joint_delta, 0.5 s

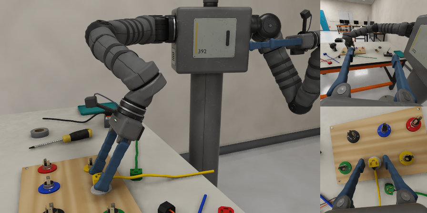R joints 88 38 -106 66 -142 97 79, 679 -431 47, 13 -45 -88, -96 -28 0, 60. L joints 12 23 15 141 -101 99 -62, 328 103 323, 8 -99 -7, -99 -7 -11, 124. Camera 1303 -350 389, -96 10 -27, 10 99 -1

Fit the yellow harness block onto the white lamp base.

R560507489546502562482500
